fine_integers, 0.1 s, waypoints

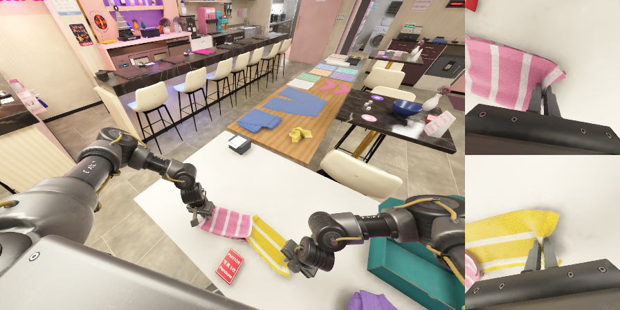R 318 -156 29, 7 12 -99, -49 -86 -14, 8. L 401 223 17, 1 -16 -99, -2 99 -16, 7. Base. Head 15 45. Camera 128 21 754, 68 19 -71, 26 -97 0
31779,-15623,2917,-29095,7681,-500,769,40074,22302,1701,-397,31249,-2446,687,0,0,0,2641,7852

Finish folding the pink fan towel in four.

32468,-14411,5833,-28969,7728,-593,517,40082,22351,1587,-420,31305,-2287,503,0,0,4,2675,7849
